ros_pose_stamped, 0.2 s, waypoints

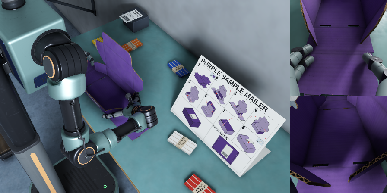R 316 -112 26, 0 85 -53, 100 -1 0, 126, tips 0 -94 133, 12 94 134, -12 92 136. L 313 207 23, 5 -79 -61, -100 -1 -6, 93, tips 0 55 146, 12 -56 147, -12 -56 147. Base. Camera -157 -872 1150, 40 50 -77, 77 -63 0
right_pose: {position: {x: 0.3157, y: -0.1117, z: 0.0264}, orientation: {x: -0.620, y: -0.616, z: -0.345, w: 0.343}}
right_gripper: {position: 0.1261}
right_thumb: {thumb_x: 0.0000, thumb_y: -0.0936, thumb_z: 0.1326}
right_index: {index_x: 0.0115, index_y: 0.0938, index_z: 0.1340}
right_middle: {middle_x: -0.0115, middle_y: 0.0919, middle_z: 0.1356}
left_pose: {position: {x: 0.3129, y: 0.2070, z: 0.0232}, orientation: {x: 0.630, y: -0.641, z: 0.332, w: 0.287}}
left_gripper: {position: 0.0934}
left_thumb: {thumb_x: 0.0000, thumb_y: 0.0547, thumb_z: 0.1462}
left_index: {index_x: 0.0115, index_y: -0.0559, index_z: 0.1471}
left_middle: {middle_x: -0.0115, middle_y: -0.0557, middle_z: 0.1469}
base: {forward: 0.0000, left: 0.0000, turn_left: 0.000}

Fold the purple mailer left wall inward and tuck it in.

right_pose: {position: {x: 0.3166, y: -0.1110, z: 0.0266}, orientation: {x: -0.619, y: -0.618, z: -0.345, w: 0.342}}
right_thumb: {thumb_x: 0.0000, thumb_y: -0.0916, thumb_z: 0.1341}
right_index: {index_x: 0.0115, index_y: 0.0917, index_z: 0.1356}
right_middle: {middle_x: -0.0115, middle_y: 0.0916, middle_z: 0.1361}
left_pose: {position: {x: 0.3170, y: 0.1980, z: 0.0334}, orientation: {x: 0.636, y: -0.635, z: 0.313, w: 0.306}}
left_gripper: {position: 0.0605}
left_thumb: {thumb_x: 0.0000, thumb_y: 0.0357, thumb_z: 0.1462}
left_index: {index_x: 0.0115, index_y: -0.0409, index_z: 0.1480}
left_middle: {middle_x: -0.0115, middle_y: -0.0397, middle_z: 0.1479}
base: {forward: 0.0002, left: 0.0000, turn_left: 0.000}
